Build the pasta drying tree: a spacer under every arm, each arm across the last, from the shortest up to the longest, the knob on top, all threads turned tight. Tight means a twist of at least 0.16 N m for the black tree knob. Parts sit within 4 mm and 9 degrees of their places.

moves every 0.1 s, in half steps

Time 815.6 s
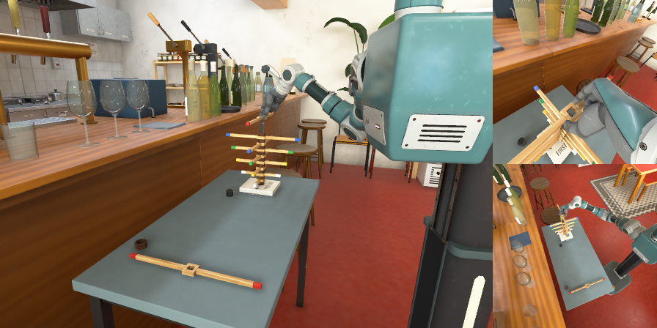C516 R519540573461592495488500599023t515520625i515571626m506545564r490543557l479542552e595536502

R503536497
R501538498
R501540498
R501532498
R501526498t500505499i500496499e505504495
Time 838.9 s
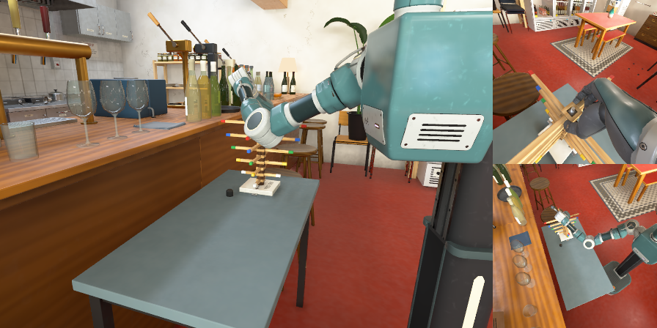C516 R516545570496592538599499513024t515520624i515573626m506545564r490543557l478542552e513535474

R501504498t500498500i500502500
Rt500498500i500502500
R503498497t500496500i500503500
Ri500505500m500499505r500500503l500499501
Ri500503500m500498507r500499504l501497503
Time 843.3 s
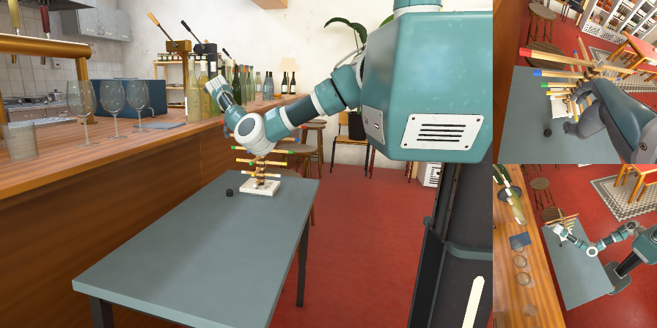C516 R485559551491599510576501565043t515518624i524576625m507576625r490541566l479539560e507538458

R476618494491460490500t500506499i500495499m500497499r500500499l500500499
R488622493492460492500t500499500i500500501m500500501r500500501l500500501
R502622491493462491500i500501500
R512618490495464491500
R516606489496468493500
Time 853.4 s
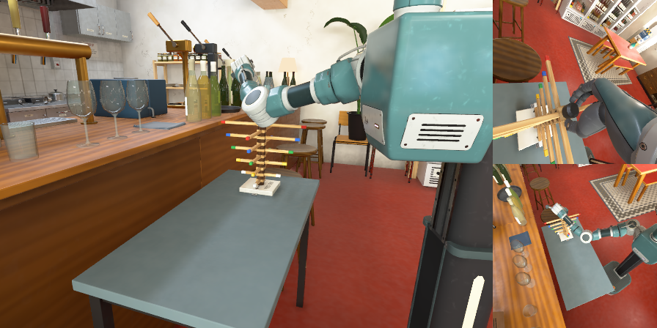C516 R515539570501600497583501556033t515523624i524571625m506570625r490543556l478542551e511522481

R505498496500396500500r500500504l500499504
R506498498502392499500m500501500r500499503l500499503
R506498498502392499500r500498506l501499505
R504498499502394499500t500499500r500498505
R504500499500394500500r500499505l501499504
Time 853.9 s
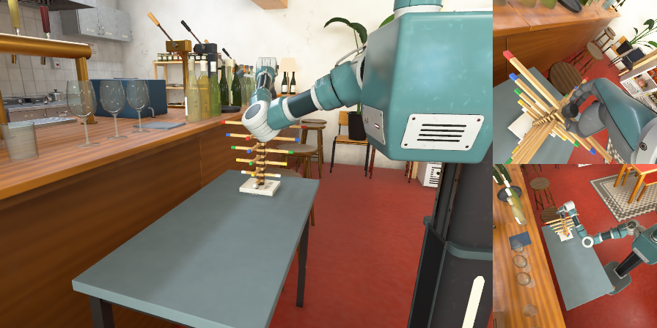C516 R516539570501600497500503600034t515522624i524572625m506572625r490540563l479540557e512530476

R504498499500392500500r500500502l500500502
R501498498500392500500r500500502
R501498498500392500500r500500501l500500501
R501500498500392500500e552468569
R501500498500394500500t500503500i500497500m500497500
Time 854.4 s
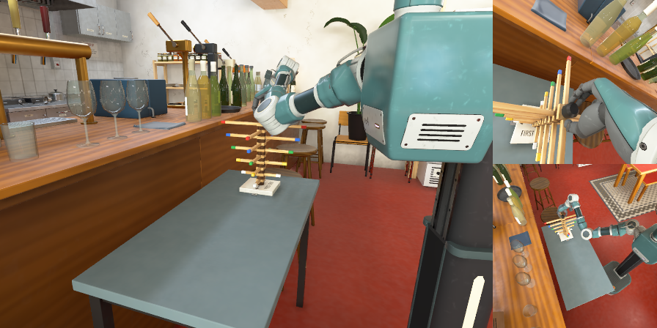C516 R516539571501600499417502555035t515522624i524572625m506572625r490540566l478539560e522526490

R501498496498410501500t500505500i500495500m500495500
R503498495498434501500i500495500m500495500
R503498495498466501500t500504500i499500500m500496500
R502498493498498501500t501503499i499497499m500498499
R502498493498528501500t501514496i499491498m500493497r500500498l501500498
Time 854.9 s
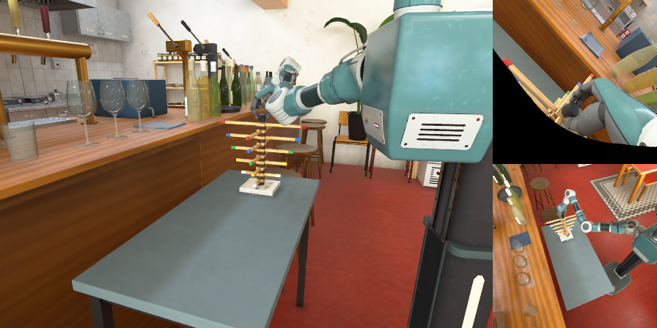C516 R516539571501600498401501511027t515527624i523570626m506567626r490540566l478539560e530521498

R503498495500552500500t502519494i499488497m500491496r500500497e469516471
R503498495500576500500t503521493i499488497m500489496r500500497l501500497
R503498495500596500500t503517495i499490497m500491496r500500497
R503498495499606498500t503518494i498490497m499490496r500500497l501500497
R503496495499608498500t503521494i498488497m499489496r500500497
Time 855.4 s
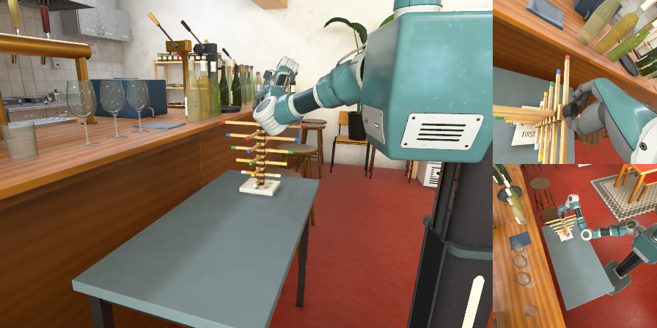C516 R516540570501600497432502574023t514529623i524568625m506566625r490540562l479539556e519528486

R503496495500608500500t504523492i498487496m499488495r500500497l500500498
R501498496500608500500m500488495r500501497l500500498
R501496496499608498500t503522492l500500498
R501496498499608498500t503520493i498488497m500489496r500501498l500501498
R499496498501608498500
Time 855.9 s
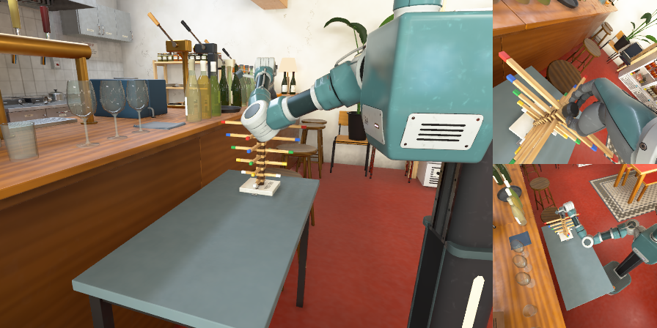C516 R516540570500600496525504597023t515529624i524568625m506566625r490541558l479540552e511529475

R499496498501608498500t502520494i498489497m500491497r499501499l500501499
R499498498500608500500t502519494r499501499l500501499
R501498498500604500500t502514496i498492498m500493497r500501499
R501496498500588500500t501505499i499497499m500497499r501500500
R503496497500566500500t501500500i500501500m500501500l500499501
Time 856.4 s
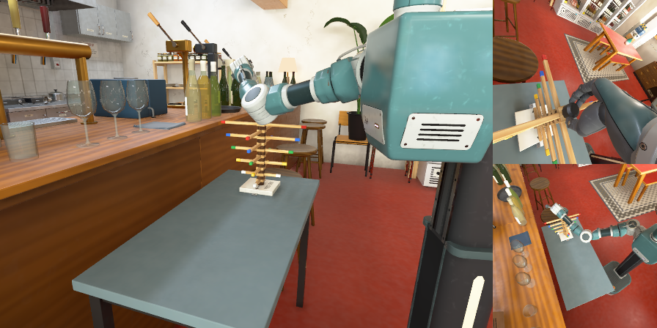C516 R515539570501600497593500538024t514528624i524568625m506566625r490542556l478541551e512517484

R503496497500536500500t501499500i500501500m500501500r500499501
Rt501499500i500502500m500502500
R503498497501502502500t501499500i500503500m500502500
Rt501498500i500503500m500503500
R501500498500498500500t501498499i500501500
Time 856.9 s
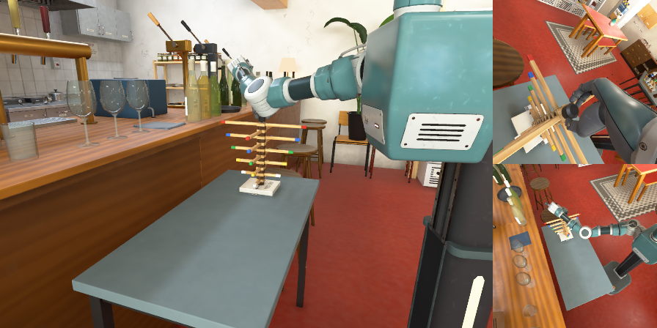C516 R516539570501600497597500522031t514524624i524571625m506569625r490541557l478540552e513512487

R501500498500488500500
R501498498500478500500t500499500m500501500r500500502l501500502
R501498498501472502500t500499501r500500504l501498503
R501498498501466502500t500499501m500501500r500499503l501499505
R503500497501442502500
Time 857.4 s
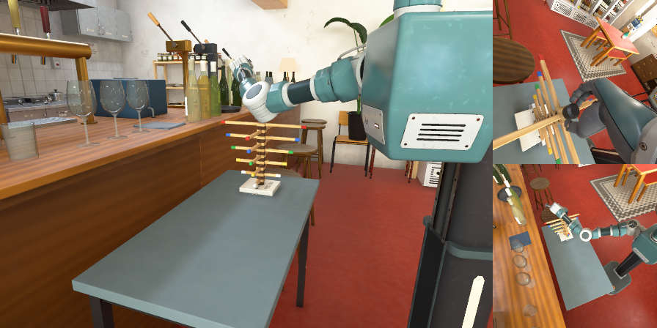C516 R515539570500600497591501541034t515522624i524571625m506571625r491540561l479539555e512517483

R503498497500416500500r500500502l500500503
R503498495502402499500r500500502
R503498495502398499500l500500502
R503498497502398499500r500500502
R504498499502398499500
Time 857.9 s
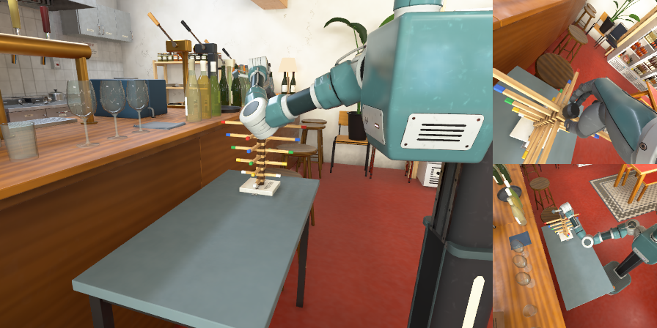C516 R515540570500600497528503596034t515522624i524571625m506572625r491540564l479539559e510528475

R504498499502398499500r499500502
R503498497499398498500
R501498498499398498500
R501498498500398500500r500500501e534478557
R501498498500398500500
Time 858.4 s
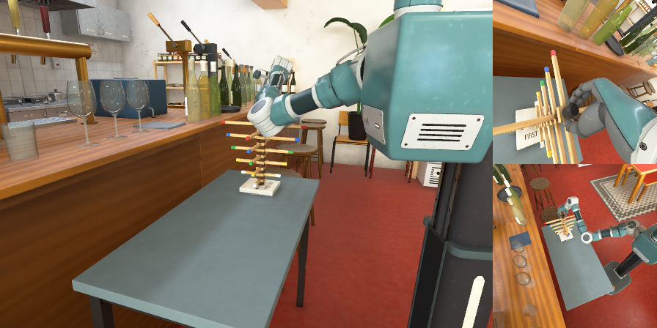C516 R516539570502600498439503579034t515522624i524571625m506572625r490540565l479539560e517527484

R501498498500400500500t500503500i500498500m500498500
R503498497498416501500t500505500i500496500m500495500
R503498497499438502500t500505500i500496500
R501498496499468502500t500504500i500496500m500495500
R500498494498498501500t500506498i499497499m500498499
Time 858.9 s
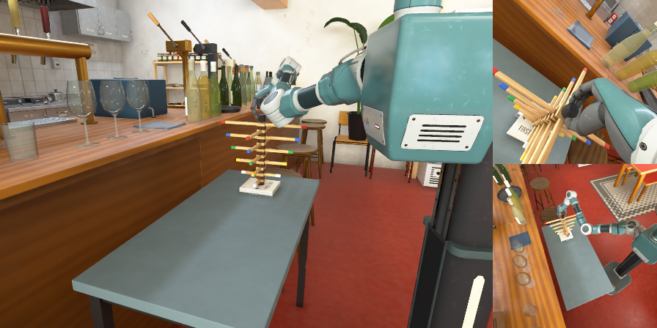C516 R516539571501600498404501526027t515526625i524568625m506567625r490540566l479539560e526522495

R501498496500528500500t502520494i498491498m500493497r500501498l500501498
R503500495500552500500t503531488i498486495m500488494r500500497l501500497e471514469
R503498495500578500500i498486496r500500497l501501497
R501498496500598500500i498485495m499487495r500500497l501501497
R501498496500608500500t505528490i498486496r500500497
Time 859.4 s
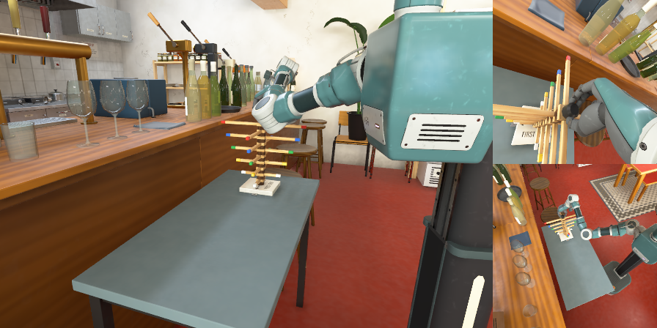C516 R516540570501600498431502572023t513528624i524567625m506566624r490540562l479540556e518527486

R501498496500610500500t505527491m499488496r500500497l500500498
R499498496500610500500t506524492i498488497m500489496r500500497l500500498
R499498496499610498500t505521493i498489497m500490497l500500498
R499498498499610498500t505519494i499490497m500491497r500501497l500501498
R499498498500610500500t504517495m500492497l500501498
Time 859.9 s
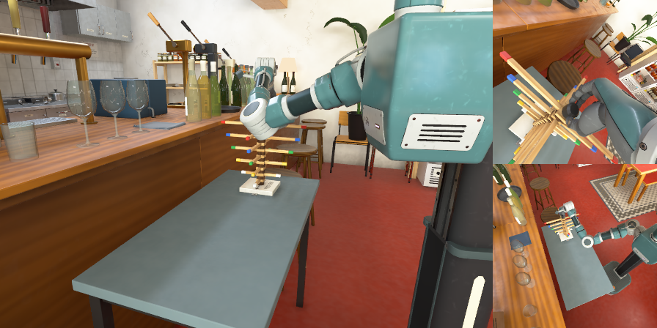C516 R516540570500600496523503597023t514528624i524567625m506566625r490540558l478541553e510528474

R499498498500610500500t504516496i499491498m500493498
R499498498500610500500r500501499l500501499
R498500499499610498500t504517495
R500500500499608498500t503513496i499494498m500495498
R502498499500592500500t501504499i500498499m500498499
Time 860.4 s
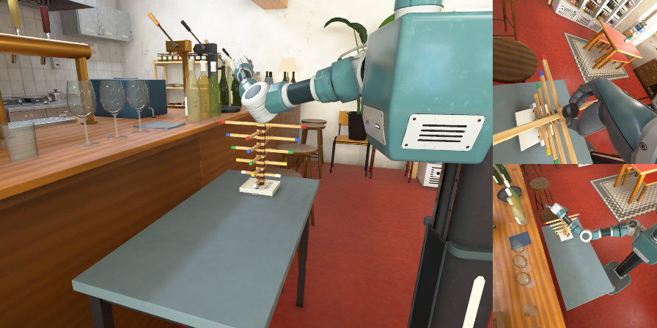C516 R515539570500600497594501534024t514528624i524567625m506566625r490542556l478542551e512515485

R502498499500568500500t501499500i500501500m500500499r500499500l500499500
R501498498500534500500t501499500i500501500m500501500
R503498497500504500500t501498500i500502500m500501500
R503498495500474500500t501498500i500503500m500501500
R503498495500448500500t501497500i500503500m500503500
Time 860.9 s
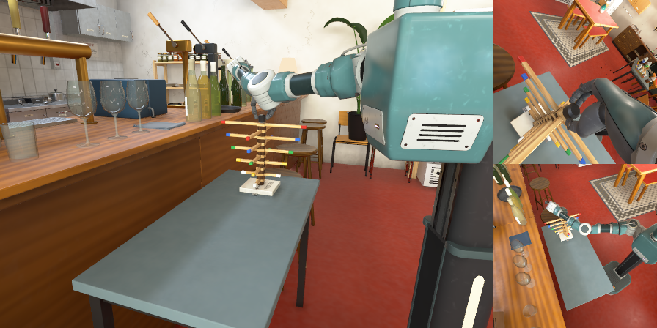C516 R515539570500600497599500512030t513525624i524570625m506569625r490541556l478541551e515509490

R503498495500422500500i500501500
R503498497502404499500t500498500m500501500r500500501l501500501
R503498497502394499500t501499500r500499504
R505496496502392499500m500500501r500500507l501499505
R505496496500392500500r500500506l500499504e494526472
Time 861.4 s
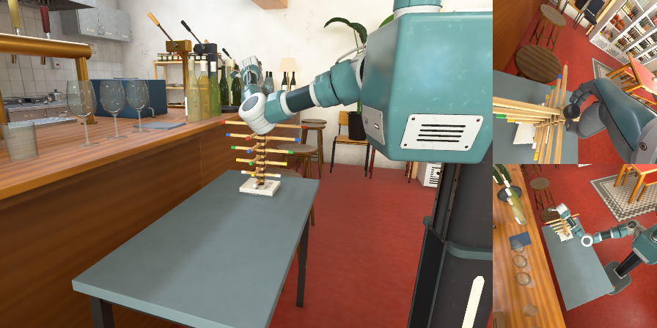C516 R515540570500600497556503583034t515522624i524571625m506571625r491540560l479541553e509525476

R505498496501392498500m500501500r500500503l500499502
R503498497502392499500r500500502l501498503
R503498497502392499500r500500502
R504498499500390500500i500501500l500500503
R502498499500390500500r500500501
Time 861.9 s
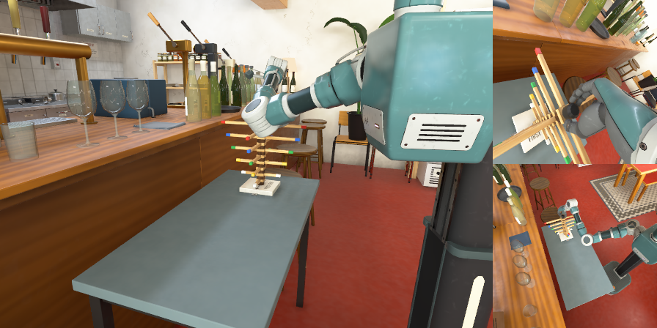C516 R515540570501600497461503592034t515522624i524571625m506572625r491540565l479538558e512527479

R501498498500392500500
R501498498500394500500t500502500i500498500m500498500
R503498495500410500500t500504500i500496500m500495500e550472561
R503498495498434501500
R501498496498466501500t500503500i500496500m500495500
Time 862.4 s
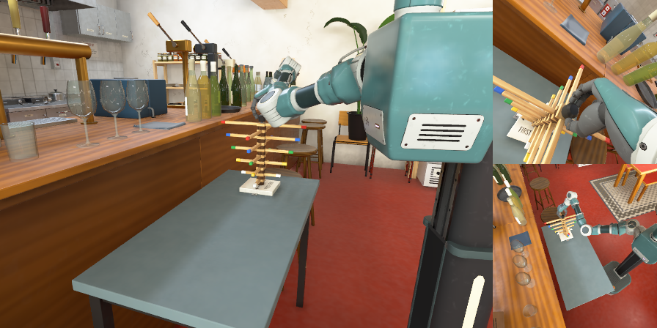C516 R516539571501600499405501531028t515525624i524569625m506568625r491540565l479539559e524521494

R501498496498496501500t500499500i500496500
R501498496500528500500t500505499i499498500m500498499
R503498495500552500500t502520495i498493498m500492497r499501498l500500498
R503498495500578500500t504532489i498487496m499486494r500500497l501500497
R501498496500598500500t505533487i498485495m499485493r500500497e451520441
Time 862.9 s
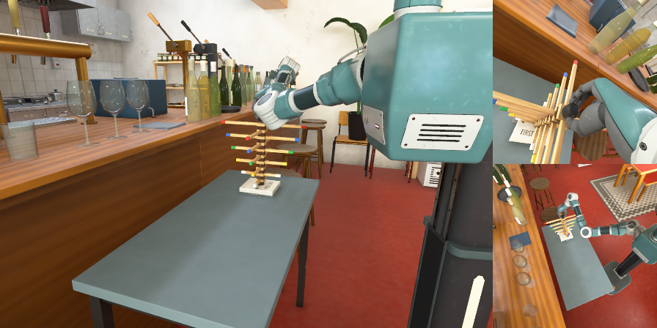C516 R516539570501600498419502559024t514527624i523567625m506566625r490540564l479539557e519524489

R501498496500606500500t505532488i498484495m499484494r500500497l501501497
R499498496500608500500t504529489i498485495m500485494r500500497
R499498496500610500500t505526491i498486496m500486495r500500497l500500498
R499498496500610500500t504522493i499489497m500489496r500500497l500500498
R499498496500608500500t504519495i499491498m500490497l500500498
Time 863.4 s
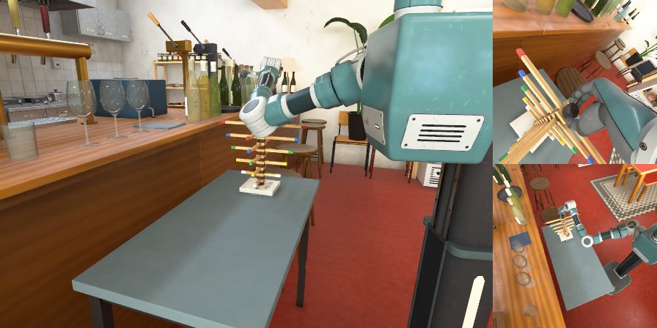C516 R516540570500600497505503600023t514528624i524567625m506566625r490540559l479540554e509527474

R499500498499608498500t504517495i499492498m500491497r500501498l500501498
R499500498499610498500t504515496m500492497
R499500498499610498500t504513497i498493499m500493498r499501499l500501499
R500500500500610500500t503512497r499501499l500501499
R500500500500606500500t502510498i499495499m500495499r500501499
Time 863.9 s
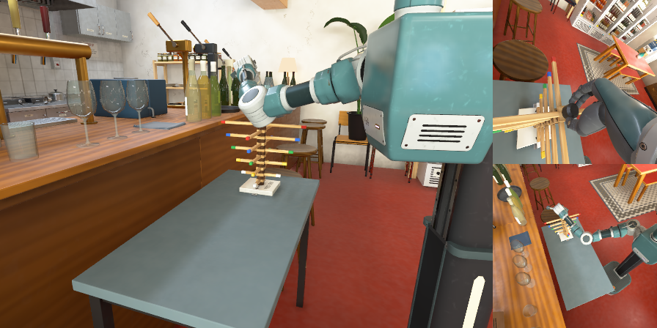C516 R515539570500600498586501550024t514527624i523567626m506566625r490541557l478541551e509518480

R500500500500590500500t501504499i500498499m500498499r501500500
R501500498498568501500t501500500i501501500m500500499l500499501
R501500498498538501500t501499500i501502500m500501500
Rt502498500i500502500m500501500
R503498495500502500500t501498500i500503500m500502500
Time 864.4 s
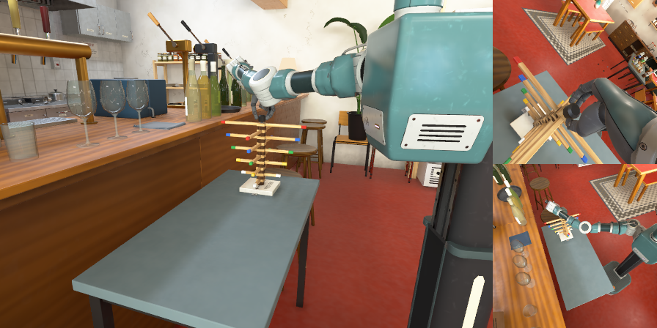C516 R515539570500600498600500502029t514525624i524569626m506569626r491541557l478541552e517505492

Rt501497500i500503500m500503500
hold
Rt500498500r500499501
Rt500499500r499499504l501499504
R505498496l501499503
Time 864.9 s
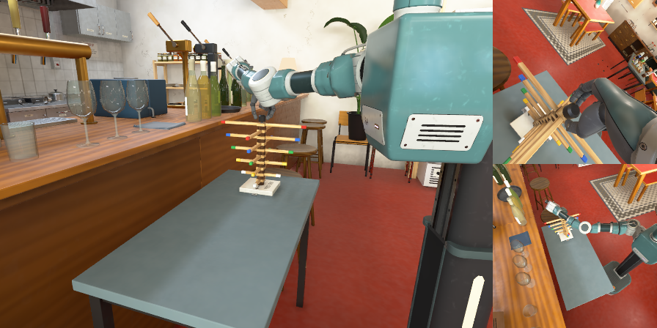C516 R515539570500600498600500502035t514522624i524572626m506572626r491540559l478540553e516505492

R505498496t501500500r499500506
R505498496i499500500l500500502
Rr500500504
Rl500500502
Rl500500502
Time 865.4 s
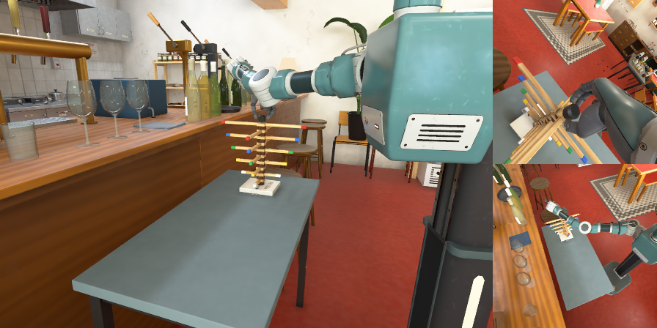C516 R515539570500600498600500502035t515522624i523572626m506572626r490540565l478539557e517505492

R503498495500494500500r500500501
R503498495500482500500l500500502
R502498493500474500500
R502498491500470500500l501500501
R502498493500452500500
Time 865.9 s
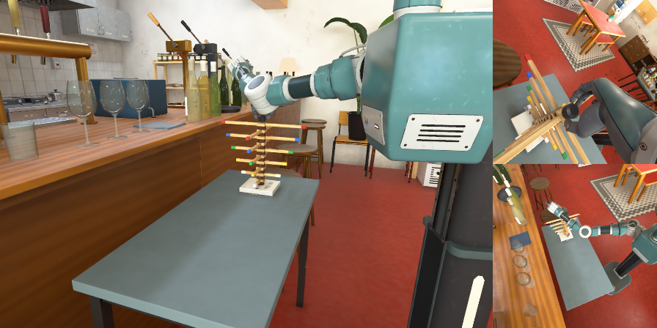C516 R515539570500600497598500519035t515522624i523572626m506572626r490540566l478539560e513511488

R503498497500422500500
R503498497502400499500
R503498495502392499500e481552447
R503498495502390499500
R505498496502390499500
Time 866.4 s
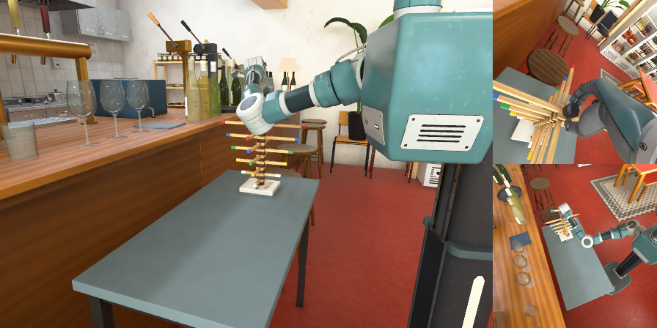C516 R515540570500600497540503592035t515522624i523572626m506572626r490540566l479539560e508524474

R506498498502392499500
R504498499501392498500
R503498497499390498500
R501498498500390500500
R502498499500390500500
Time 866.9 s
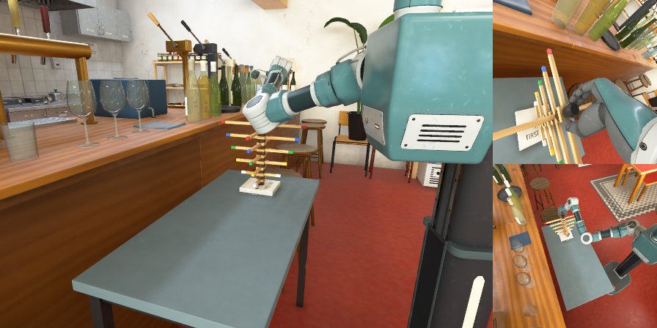C516 R516540570501600498445503583035t515522624i523572626m506572626r490540566l479539560e512525480

R501498498500390500500
R501498498500400500500t500505500i500495500m500495500
R503498495499420502500
R503498495499448502500i500494500m500494500
R503498495498480501500t499500500i500498500m500499500e512486513
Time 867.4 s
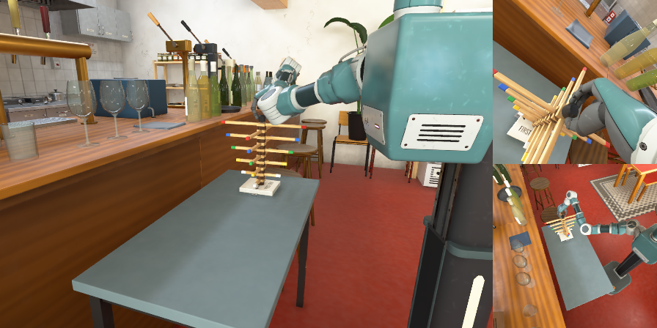C516 R516539571500600499404501528027t515526624i524569626m506567626r490540566l479539560e524520494

R502498493498514501500t501513497i499492498m500494497r500500498l500500499
R502498493498540501500t502525492i498486496m500489495r500500497l500500497
R503498495500566500500t504528490i498485495m500486494r500500497
R501498496499590498500t504525491m500487495r500500497l501500497
R500498494499604498500t504521493i499487496r500500497
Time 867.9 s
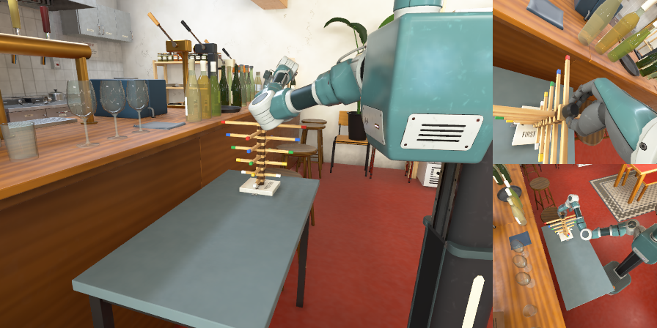C516 R516540570501600497432502573023t514528624i523567625m506566625r490540562l479540556e516523486

R501498496500608500500m499488496r500500497l501501498
R503498495500610500500r500500497l500500498
R501498496500610500500t504519494i498489497m500490496l500500498
R501498496500610500500t504517495m500491497r500501497l500500498
R499498496500610500500t504516495i498490497m500492497l500501498
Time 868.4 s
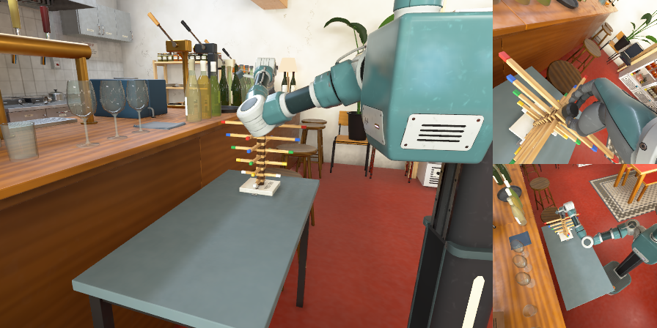C516 R516540570500600497524503597023t515528624i524567625m506566625r490540558l479540553e508526473

R499498496499610498500t503515496
R499498498499610498500i498490498r500501499l500501499
R499498498499610498500t503516495l500501499
R501498498500610500500t503518495i498489497r499501499
R501498498500598500500t502509498i499495499m500496499
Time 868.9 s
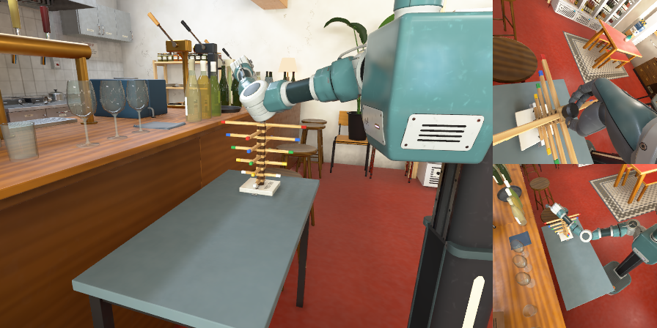C516 R515539570500600497594501533024t515527624i524567626m506566625r490542556l478542551e510516482

R502498499500580500500t501500500i500500499m500499500r500499500l500499501
R503498497499552498500t500499500i500501500m500501500
R503498497500520500500t501499500i500502500m500501500
R503498497500488500500t501499500i500503500m500502500
R503498495500460500500t501498500i500503500m500503500
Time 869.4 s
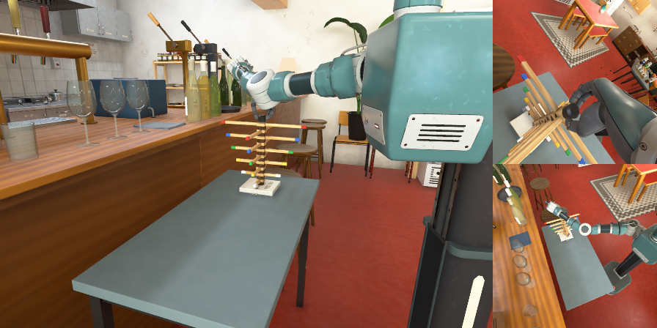C516 R515539570500600497599500512030t514524624i524570625m506568625r490541557l478541552e515507490

R503498495500436500500t501497500m500503500
R503496495500412500500r500500501
R503496495502398499500r500500502l500500503e472558437
R503498495502392499500m500501500r500501505l501499503
R505498496502392499500r500500504
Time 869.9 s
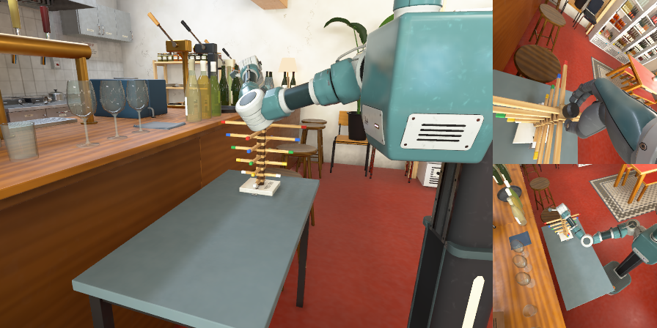C516 R515540570500600497556503583034t515522624i524571625m506571625r490541561l478540555e507522475

R506498498502394499500l501498503
R504498499502394499500r500500502
R504498499501392498500r500500502l500499502
R503498497501392498500r500500502l500500502
R501498498500392500500r500500502
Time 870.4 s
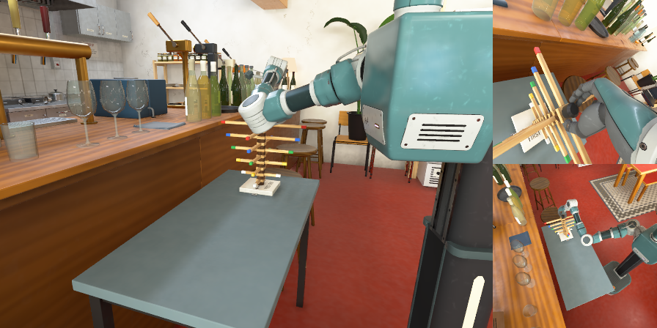C516 R516540570501600498462502592035t515522624i524571625m506572625r490541564l479538558e509524476

R501498498500392500500r500500502
R501498498500392500500l500501501
R503498497498402501500t500505500i500495500m501495500e552470569
R503498497498420501500
R501498496498450501500i500495500m500495500
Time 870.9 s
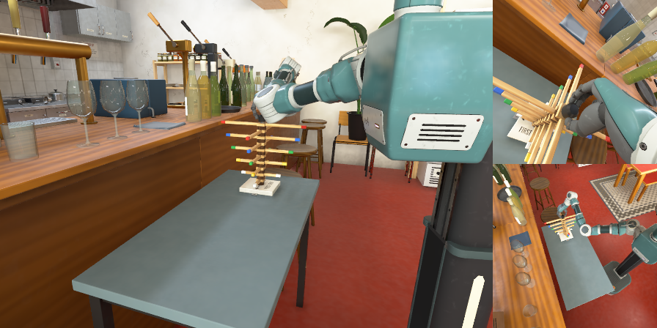C516 R516539571501600499406501533028t515525624i524569626m507568625r490541566l478539559e520518492

R502498493498482501500t500499500i499498500m500499500
R502498493498512501500t501512497i499493498m500495498r500500499l501500499
R502498493500538500500t502524492i498487496m499489495r500500497l501500497
R503498495500566500500t503529490i498484495m499486494
R503498495500590500500t504527490r500500497l501500497
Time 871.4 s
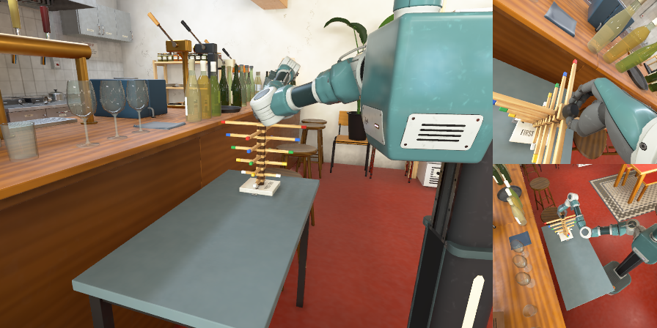C516 R516540570501600498420502560023t514528624i524567625m506566625r490540563l479539557e518520489

R503498495500604500500m500486495r500500497
R501498496500608500500t504524492l500500498
R501498496500608500500t504522493i498486496m500487495r500500497l500500498
R501498496500608500500t504520494i498487497m500488496l500500498
R501498496500608500500t504518495i498489497m500491497r499501497l500501498
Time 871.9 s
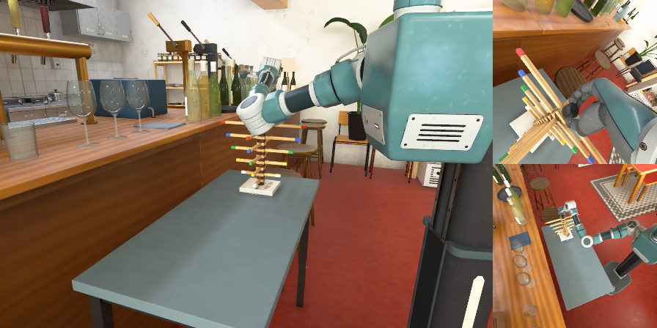C516 R516540570500600497505503600024t515528624i524567626m507567625r491540559l479540553e508525474

R501498496499608498500t503515496i498490497l500501498
R501498496499610498500t502513496i498491497m499492497
R501498498500610500500t502512497r500501499l500501499
R501498498500610500500t502514496i499490497
R501498498500608500500t502520494i499488497m500490497r500501499l500501499
